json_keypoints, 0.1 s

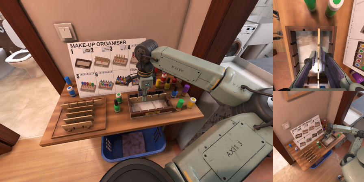R 626 -29 60, 1 0 -100, 98 20 1, 16. Base. Camera 238 1 477, 72 1 -70, 1 -100 0
{"arm": {"points": [625.0, -29.7, 180.4, 608.0, -32.8, 60.3, 643.3, -25.7, 60.5]}, "base": [0.0, 0.0, 0.000]}

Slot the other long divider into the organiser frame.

{"arm": {"points": [625.0, -28.7, 194.4, 608.0, -31.8, 74.3, 643.3, -24.7, 74.5]}, "base": [-0.1, 0.1, 0.000]}
